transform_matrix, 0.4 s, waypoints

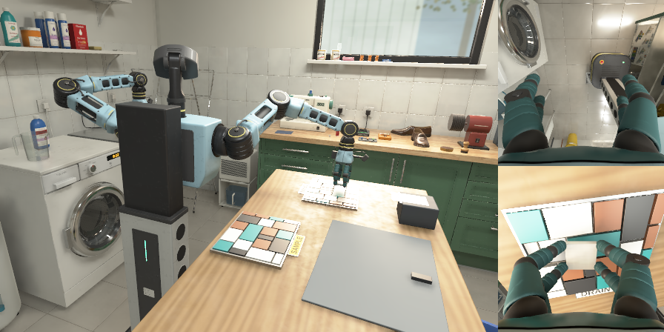R 375 -589 50, -12 0 -99, -99 10 12, 40, tips 19 -28 130, 19 29 131, -19 28 130, -19 -28 130. L 300 349 200, -1 1 -100, 0 -100 -1, 112, tips 19 66 131, 19 -66 131, -19 -66 131, -19 66 131. Base. Camera -899 -647 522, 89 33 -32, 36 -93 3
right matrix: -0.099 -0.988 -0.122 0.375 -0.995 0.099 0.001 -0.589 0.011 0.121 -0.993 0.050; gripper: 0.040; thumb: 0.019 -0.028 0.130; index: 0.019 0.029 0.131; middle: -0.019 0.028 0.130; ring: -0.019 -0.028 0.130
left matrix: 1.000 0.003 -0.006 0.300 0.003 -1.000 0.006 0.349 -0.006 -0.006 -1.000 0.200; gripper: 0.112; thumb: 0.019 0.066 0.131; index: 0.019 -0.066 0.131; middle: -0.019 -0.066 0.131; ring: -0.019 0.066 0.131
base: 0.000 0.000 0.000

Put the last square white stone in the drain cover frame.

right matrix: 0.006 -0.991 -0.132 0.422 -1.000 -0.006 0.000 -0.586 -0.001 0.132 -0.991 0.037; gripper: 0.026; thumb: 0.019 -0.013 0.126; index: 0.019 0.004 0.123; middle: -0.019 0.005 0.123; ring: -0.019 -0.006 0.124
left matrix: 1.000 0.004 -0.006 0.300 0.004 -1.000 0.006 0.349 -0.006 -0.006 -1.000 0.200
